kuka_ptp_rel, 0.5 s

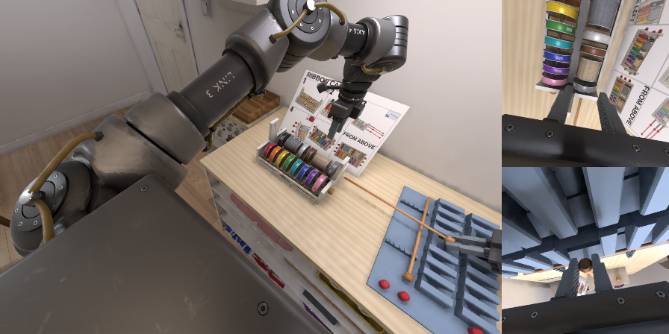R joints 84 38 -119 58 -28 49 46, 641 -292 53, 6 70 -71, -100 9 0, 21. L joints 110 0 -133 52 -67 42 48, 668 151 220, 0 0 -100, 100 -9 0, 40. Torso joints 756. Base. Head 40 50. Camera 109 49 627, 49 41 -77, 64 -77 0

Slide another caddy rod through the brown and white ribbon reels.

R: PTP_REL {A1 -0.49, A2 -1.85, A3 1.59, A4 0.62, A5 -0.34, A6 -2.26, A7 1.40}
R: GRIP(11.8)
